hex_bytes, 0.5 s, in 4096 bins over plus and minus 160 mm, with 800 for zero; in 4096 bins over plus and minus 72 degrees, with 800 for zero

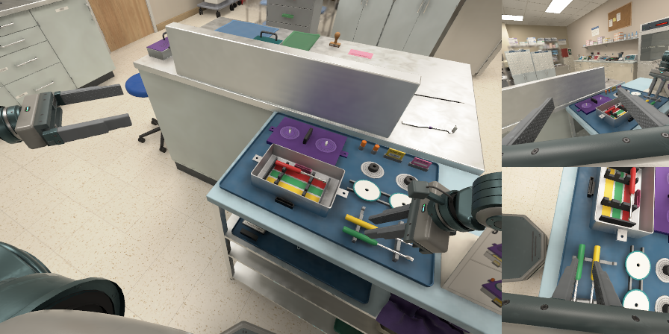R 299 525 264, -28 91 31, 49 -14 86, 30. L -285 294 437, 89 7 46, 46 -4 -89, 128. Base. Camera 600, 0 75 66, 100 0 0

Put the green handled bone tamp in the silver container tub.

7AF7DF8458098037F8C4A7FD7FA803800800800000800800800
